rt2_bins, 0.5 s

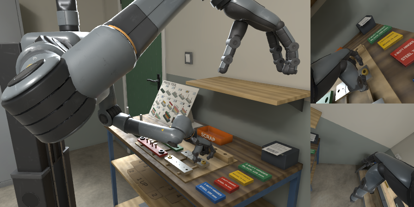R 544 -267 528, 0 0 -100, 100 0 0, 96, tips 17 -13 122, 29 106 123, 6 107 125, -18 107 121. L 507 226 45, 3 2 -100, -81 -59 -4, 17, tips 17 -23 107, 26 -70 109, 6 -44 75, -13 -40 67. Base. Camera 390 -765 590, -9 96 -27, 100 9 -3

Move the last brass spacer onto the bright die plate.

0 128 128 128 128 128 128 0 128 128 128 128 128 128 128 128 128 128 128 128 127 128 119 128 128 128 221 128 125 128 128 132 128 128 128 128 128 128 128 128 128 128
